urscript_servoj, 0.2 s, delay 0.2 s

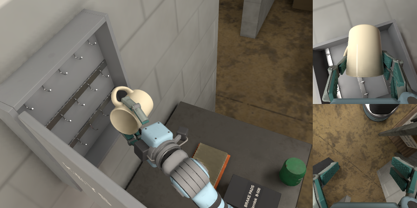R joints 70 0 45 0 -115 0, 553 -212 1004, 0 0 -100, 0 100 0, 120. L joints 73 71 70 54 -67 63, 447 679 1405, 92 37 -10, -19 23 -95, 77. Torso joints 366. Camera 8 651 1951, 63 -7 -77, -27 -95 -14
servoj([1.2164, 0.0001, 0.7941, -0.0004, -2.0115, -0.0006]) # right
rq_move(0) # right
servoj([1.2776, 1.2454, 1.2142, 0.9457, -1.1722, 1.0975]) # left
rq_move(91) # left
set_torso([0.366])

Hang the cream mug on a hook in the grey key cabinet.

servoj([1.2174, 0.0010, 0.7908, 0.0005, -2.0093, -0.0012]) # right
servoj([1.3864, 1.1701, 1.0918, 0.8777, -1.1618, 1.0175]) # left
rq_move(112) # left
